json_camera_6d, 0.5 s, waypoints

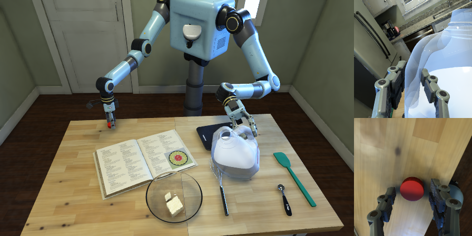R -349 33 1190, -1 84 55, -37 -51 78, 59. L 256 58 780, 23 72 -66, -87 45 19, 22. Camera 804, 3 -77 -64
{"right": {"position": [-0.349, 0.033, 1.190], "rotation": [-0.931, 0.191, -0.312, -0.366, -0.512, 0.777], "gripper": 0.059}, "left": {"position": [0.256, 0.058, 0.780], "rotation": [-0.436, -0.528, -0.729, -0.870, 0.454, 0.191], "gripper": 0.022}}

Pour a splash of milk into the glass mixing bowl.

{"right": {"position": [-0.350, 0.032, 1.192], "rotation": [-0.931, 0.192, -0.312, -0.366, -0.509, 0.779], "gripper": 0.059}, "left": {"position": [0.255, 0.052, 0.779], "rotation": [-0.424, -0.549, -0.720, -0.876, 0.450, 0.173], "gripper": 0.000}}
